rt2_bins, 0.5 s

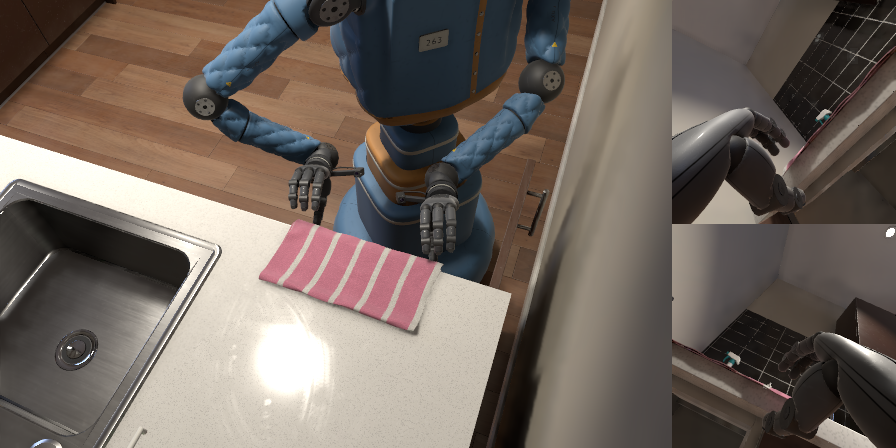R 335 -413 901, 87 -46 -15, 11 -12 99, 57, tips 17 10 124, 27 84 125, 6 84 125, -16 83 121. L 518 -242 900, 87 -43 -26, -19 20 -96, 57, tips 17 -10 123, 27 -83 125, 6 -83 125, -16 -84 121. Camera 990 -549 1817, -55 15 -82, 38 92 -8

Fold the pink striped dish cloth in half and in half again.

0 143 113 127 128 128 128 102 128 128 128 128 128 128 128 128 128 128 128 128 141 116 128 128 128 128 104 128 128 128 128 128 128 128 128 128 128 128 128
